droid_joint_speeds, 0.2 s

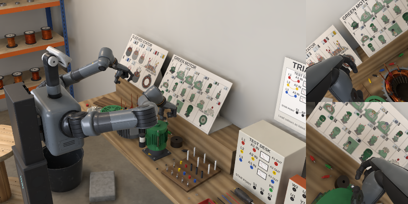R joints 94 65 -95 115 60 -59 80, 619 -107 198, 0 0 -100, 100 4 0, 6, tips 17 30 108, 25 63 109, 6 44 75, -13 40 66. L joints 34 62 -12 128 53 -100 52, 546 260 289, -1 0 -100, -99 -11 1, 28, tips 17 -16 108, 27 -78 109, 6 -44 75, -13 -40 66. Torso joints 610. Base. Camera -402 -1595 1292, 46 74 -48, 85 -53 0

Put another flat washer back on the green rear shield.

[0.02, 0.03, 0.02, 0.02, 0.04, -0.02, -0.03, 0.93, 0.000, 0.000, 0.000, 0.000, 0.000, 0.000, 0.000, 0.000, 0.000, 0.000, 0.000, 0.000, 0.00, 0.00, 0.00, 0.00, 0.00, 0.00, 0.00, 0.70, 0.000, 0.000, 0.000, 0.000, 0.000, 0.000, 0.000, 0.000, 0.000, 0.000, 0.000, 0.000, 0.000, 0.000, 0.000, 0.00]
